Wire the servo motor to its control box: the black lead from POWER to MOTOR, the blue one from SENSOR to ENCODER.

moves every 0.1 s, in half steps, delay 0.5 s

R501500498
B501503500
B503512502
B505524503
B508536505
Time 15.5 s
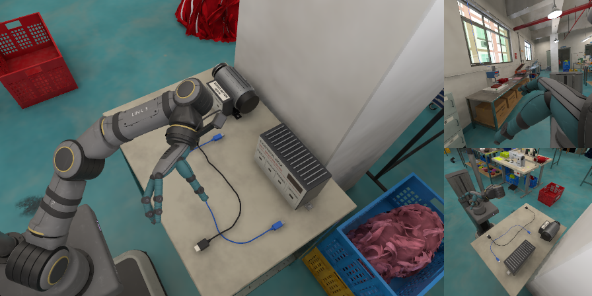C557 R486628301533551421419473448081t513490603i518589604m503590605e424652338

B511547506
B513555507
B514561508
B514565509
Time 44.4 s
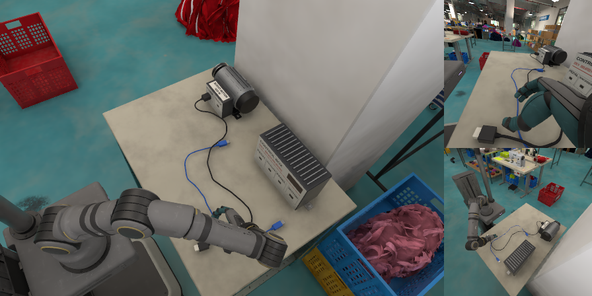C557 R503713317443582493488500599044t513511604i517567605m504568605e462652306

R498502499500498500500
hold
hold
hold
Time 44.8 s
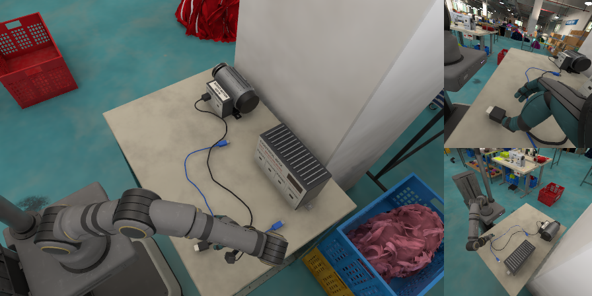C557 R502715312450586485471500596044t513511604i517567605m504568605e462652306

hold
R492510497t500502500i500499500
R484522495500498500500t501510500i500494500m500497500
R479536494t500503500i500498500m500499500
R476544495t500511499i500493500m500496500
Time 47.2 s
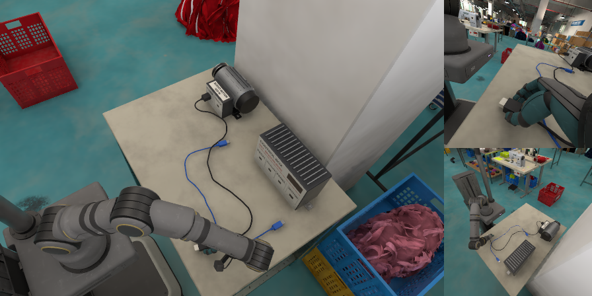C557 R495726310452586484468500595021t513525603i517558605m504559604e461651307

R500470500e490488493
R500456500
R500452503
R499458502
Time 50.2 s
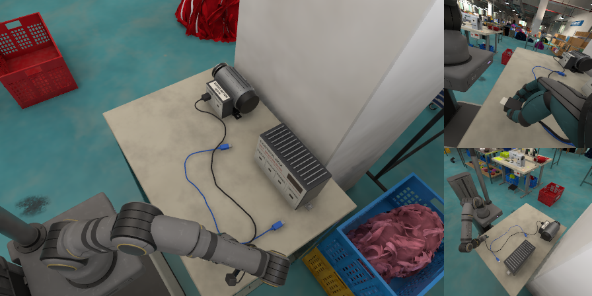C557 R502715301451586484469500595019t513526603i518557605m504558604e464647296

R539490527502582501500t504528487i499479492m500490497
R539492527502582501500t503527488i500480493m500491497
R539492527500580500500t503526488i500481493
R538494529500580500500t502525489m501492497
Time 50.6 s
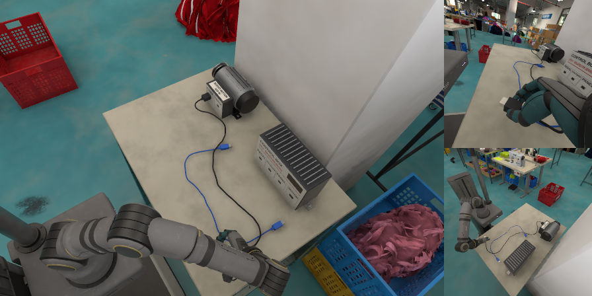C557 R507714305449586501502501600019t514526603i518557605m504557604e463645295

R538494529500580500500t502523490i500483494m501493497
R537496531500582500500t502522491i501484494
R535498529500582500500t502521492m500494498
R536500532500580500500i499485495
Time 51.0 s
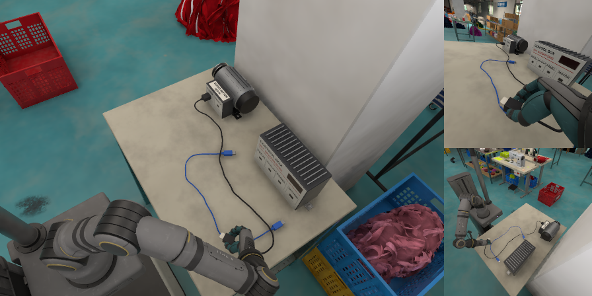C557 R515712311455585527552500585018t514526604i517556605m503556604e457639296

R536502532500580500500t501520492
R537502533500580500500
R539504535500580500500
R539506537498580499500
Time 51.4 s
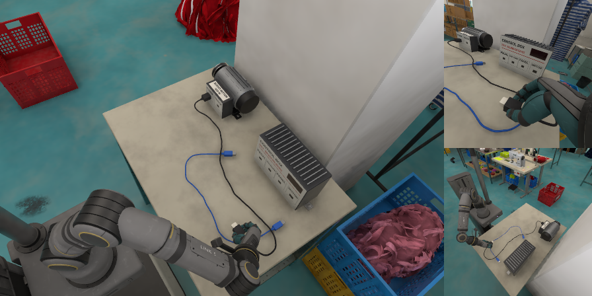C557 R522711316472585544585501552018t514526604i518556605m504557604e448633299

R539506537498580499500t502521492i500484495
R543506540500582497500e497500520
R544506541500582497500e513508522
R546510542500582500500e529518535
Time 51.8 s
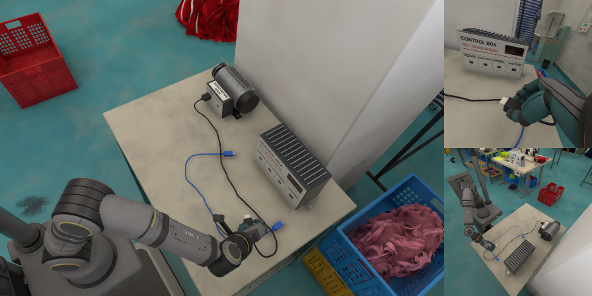C557 R529712322494585553600501509018t514526603i517557605m504557604e441629302

R546510545500578500500
R543510543500570500500
R537510538498560499500
R528508529498544499500
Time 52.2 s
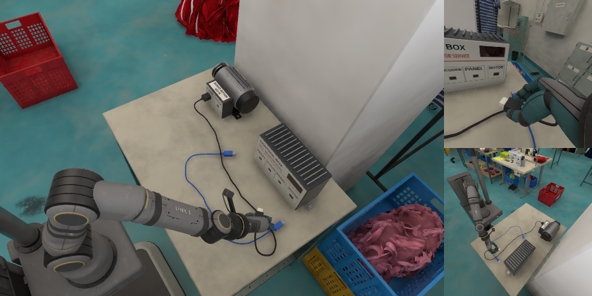C557 R536713328519585550593500463018t514526604i517557605m504557605e440629306

R520506520500530500500t501520492i499485495
R513502512500518500500
R508500506500510500500t501517494i500487496m500494498
Rt501513496i500490497m500496498
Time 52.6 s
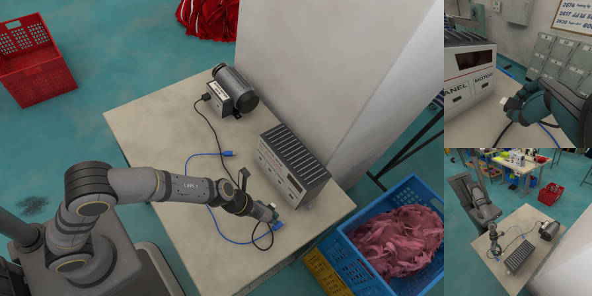C557 R543714333537585539572501430018t514526604i517557605m504557605e445632311

R502500501
Ri500490497
Rt501515495i500489497
Rt502518493i500488496m500495498
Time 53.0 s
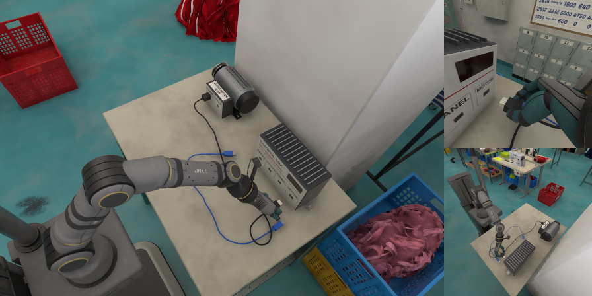C557 R548716337544585530555501416018t513526603i517557605m504557605e449636316

Rt502519493i500487496m500494498
Rt502521492i500485495m500492498
hold
hold
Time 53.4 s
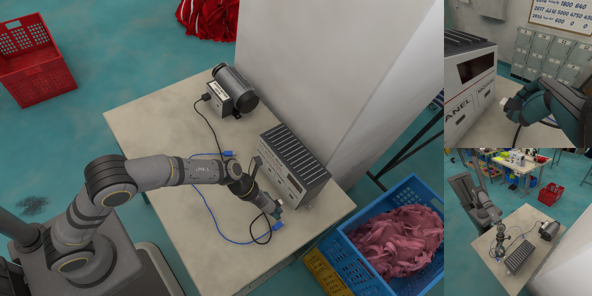C557 R548716337545585529553501415019t513525604i517556605m504557604e450637317

hold
R509500502t502519494i499486496m501493498
R518500506501500498500
R526502512
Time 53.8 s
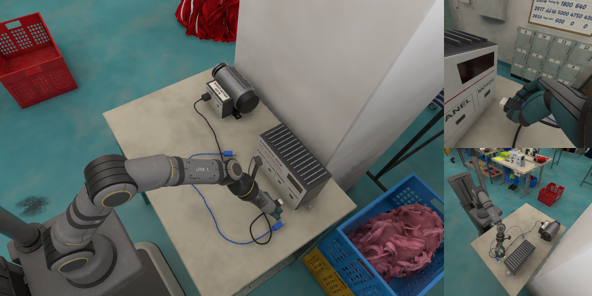C557 R548716337545585529553501415019t513525604i518556605m503557604e450637317

R529500515501500496500t501517494i500488496m500494498
R528500513t501515495i500490497m500495498
R526500512t501514495m500496498
R520500510501500498500t501514496i500491498
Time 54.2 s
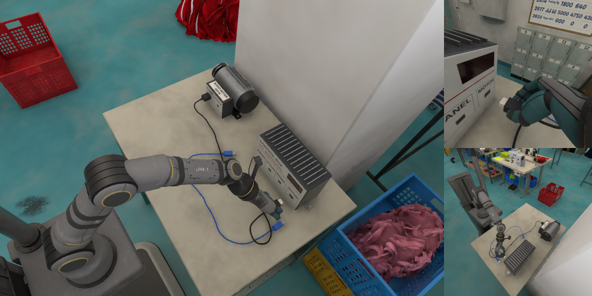C557 R548716338545585529553501416019t513525604i517556605m504556605e451637317

R517500510
R514500508t501516495i500490497m500495499
R512498507
R509500504
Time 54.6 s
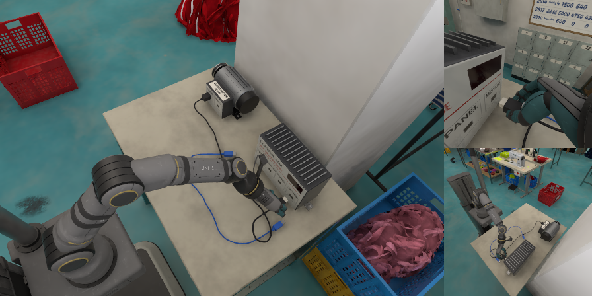C557 R553716340546584529553500415019t513525604i517556605m504556605e454640319

R508498503
R506500505t502515496m500495498
Rt502516495i499489497m500494498
R505500504t503519494i499488496
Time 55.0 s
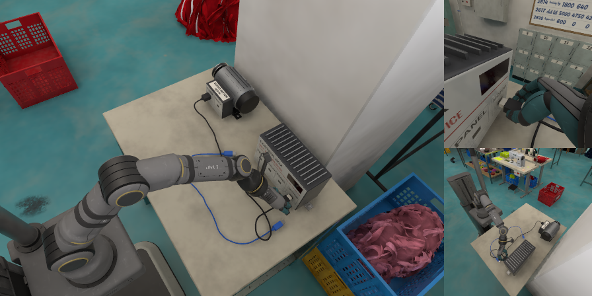C557 R556716341546584529553500415019t513525604i518556605m504557604e455641319

Rt503521492i499487495m500493497
Rt504520493
Ri500487496
Rt504522492i500486496
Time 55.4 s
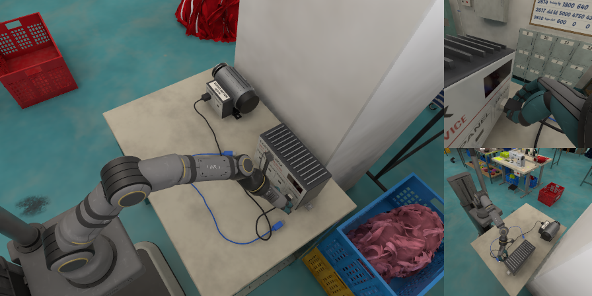C557 R557716342546584529553500415019t512525604i518556605m504557605e456642320

Rt504523491i500485495m500492497
hold
hold
R505500504t505529487i501481493m501490496
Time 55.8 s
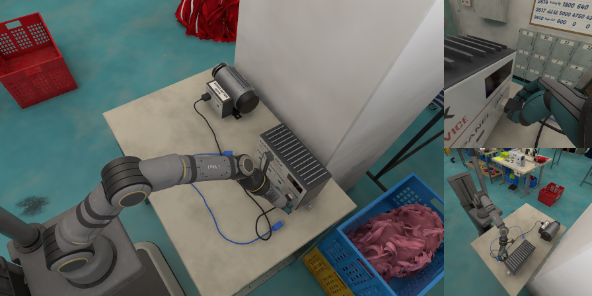C557 R557716342546584529553500415019t512525604i516556605m503556604e456642320

R506500505500502500500t505530486i501480492
R508500509500504500500i500479492m501489496
R510502510500504500500
R512502511500506500500
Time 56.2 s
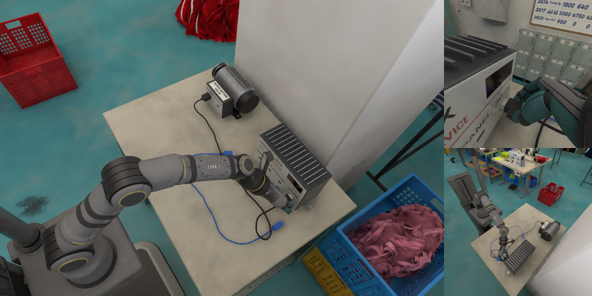C557 R557716342546583530553500415018t512525604i516556605m503556604e456642320

R515502514
R515502516500506500500
R517502518501506498500
R517504520
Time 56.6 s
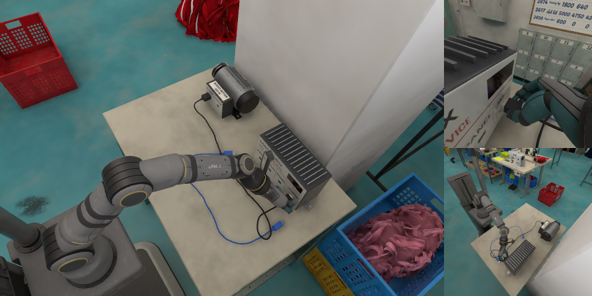C557 R557716343547584529552500415018t512526604i517556605m504556604e457643320

R514504518
R514504518
R514504518t507529486m500489496
hold
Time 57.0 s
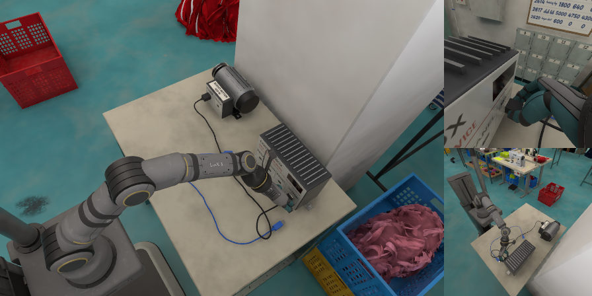C557 R558716343547584527549500413018t510526604i516556605m503557604e458645321

R515504514
R514506511500494500500
R514504508500490500500
R509504504501488498500
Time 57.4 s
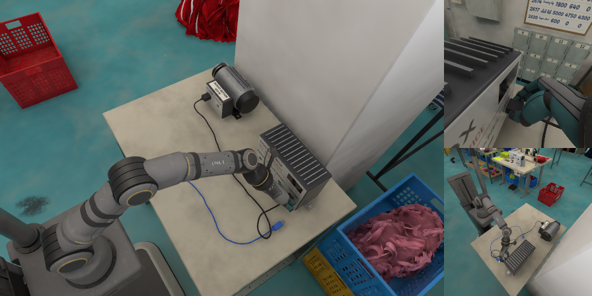C557 R559716344549584526547500412018t509527603i516556605m503558605e459647322

R506504502501490498500
R503502500501492498500
R503502500500492500500
R503502500
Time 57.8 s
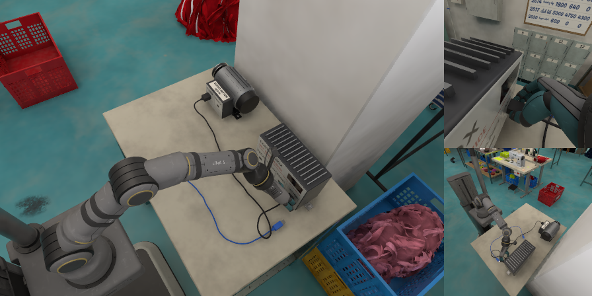C557 R560716344548584526548500412018t508527603i516556605m502558605e459647322

hold
hold
hold
R503502500
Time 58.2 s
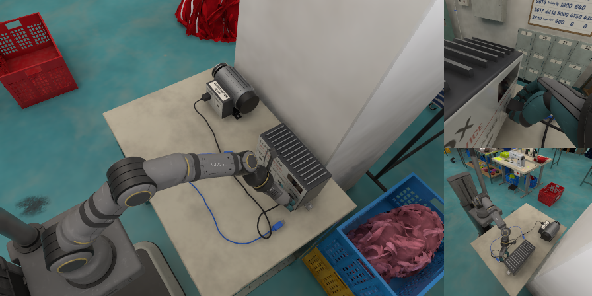C557 R559716344547584528551500414018t509526603i516556605m502557605e458645321

R501502498t505530486i501479492
hold
R501500498
R501500498
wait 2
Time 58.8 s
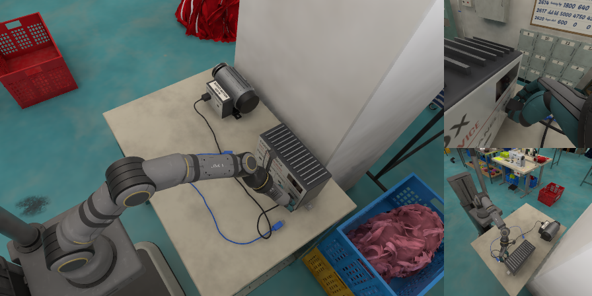C557 R559716344546584529554500416018t510526603i516556605m503557604e458644321

Rt502524490i499484494m501492497
Rt501508498i499494499m500497500
Rt500499500i500501500m500501500
Rt500499500
Rt500499500i501502500m500502500
Rt500499500i500502500m500503500
Rt500494500i500506500m500506500
Rt501486500i500510500m500510500
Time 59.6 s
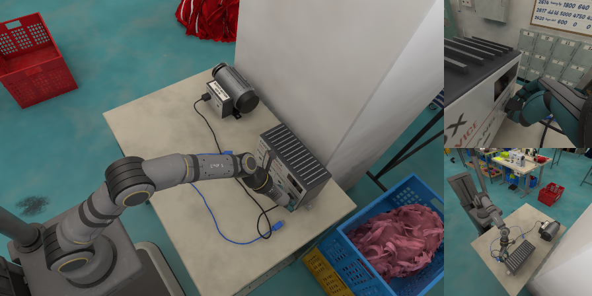C557 R559716343546584529554500416020t511524604i518557605m503557605e457644320

Rt502488500i500507500m500507500
Rt502493500i499504500m500503500
hold
hold
hold
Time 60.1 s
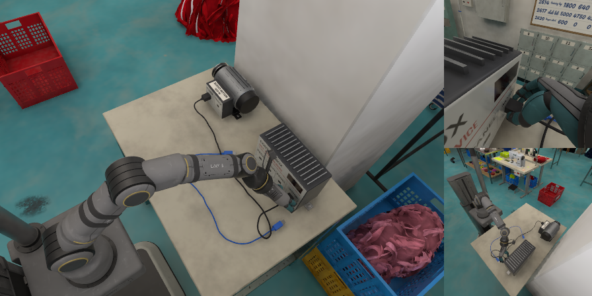C557 R559716343546584529554500416030t511520604i518562605m503563605e457644320

Rt500501500
R500498500
R495488496
R486476492
R464460478
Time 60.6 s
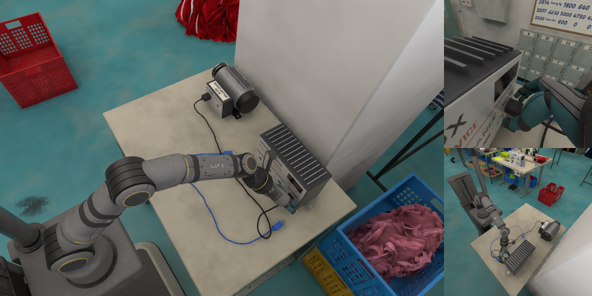C557 R559716343546584529554500416044t513511604i518567605m503568605e457644320

R444450465
R436450459
R439460461
R455472471
R469480479
R482486487
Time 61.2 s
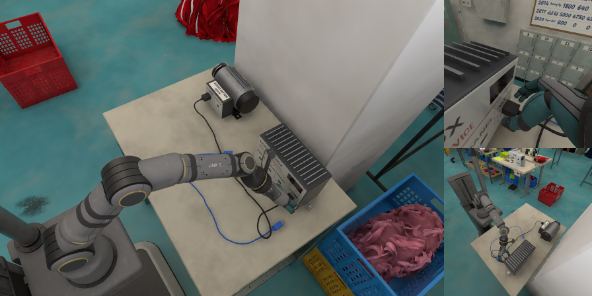C557 R556712341547583530554500416044t513511604i518567605m503568605e452639318

hold
hold
hold
hold
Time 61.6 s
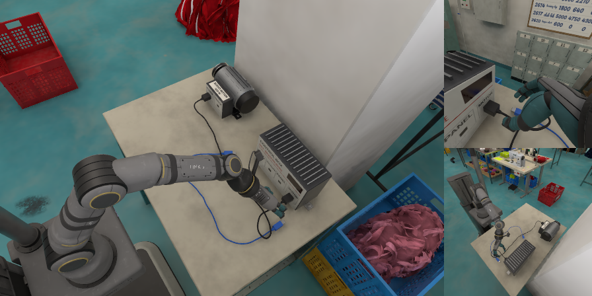C557 R546705336547583530554500416044t513511604i518567605m503568605e444632314

B500503500
B500511500
B500524500
B501537500
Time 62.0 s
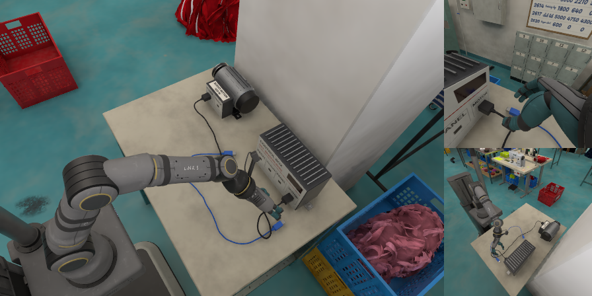C557 R545704334546584529554500416044t513511604i518567605m503568605e443631313

B501548500
B501556499
B501563499
B501567500
B501567500
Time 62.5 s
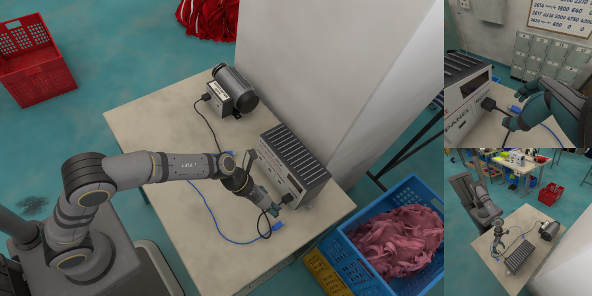C557 R543704337546584530554500416044t513511604i518567605m503568605e440631317

B501565499
B501560499
B501553500
B501543500
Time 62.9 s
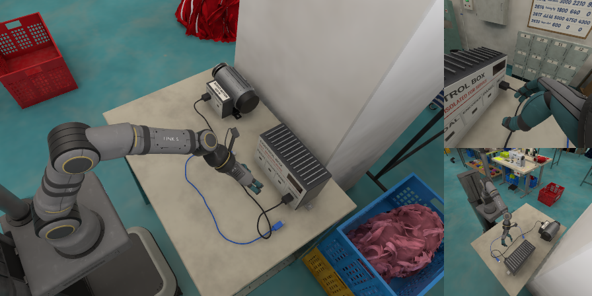C557 R528704359546584529554500416044t513511604i518567605m503568605e424631342

B500531500
B500519500
hold
hold
